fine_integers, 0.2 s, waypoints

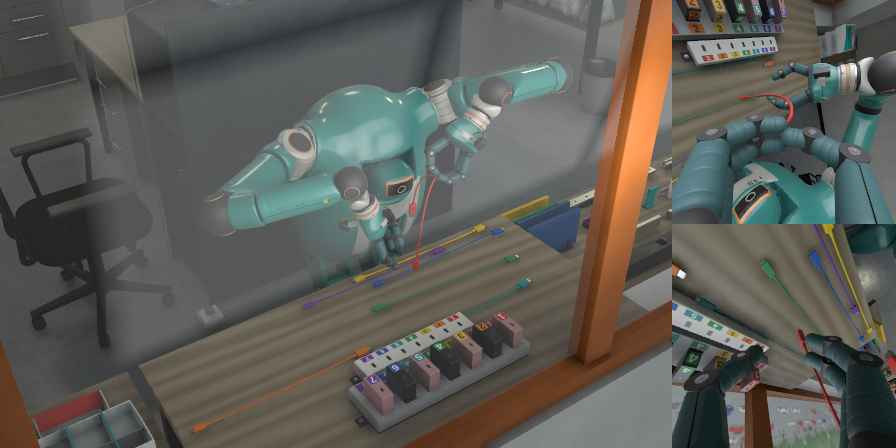R 405 -181 181, 9 42 -90, -75 63 22, 46, tips 0 -32 145, 12 31 147, -12 31 147. L 387 -57 331, 0 -70 -71, -31 -67 67, 0, tips 0 5 128, 12 -5 130, -12 -5 130. Base. Camera 1583 -1030 1233, -72 42 -55, 53 85 -4
40465,-18069,18118,-11441,25957,5234,4582,0,-3193,14549,1152,3118,14677,-1151,3079,14665,38739,-5682,33093,23369,-3780,1518,0,0,481,12824,1151,-533,13031,-1152,-511,13037,0,0,0

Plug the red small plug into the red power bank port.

40482,-18071,18120,-11439,25957,5235,4569,0,-3152,14546,1151,3066,14683,-1151,3082,14658,38729,-5784,33096,23331,-3784,1522,0,0,-486,12147,1151,441,12407,-1151,476,12410,9,7,-1
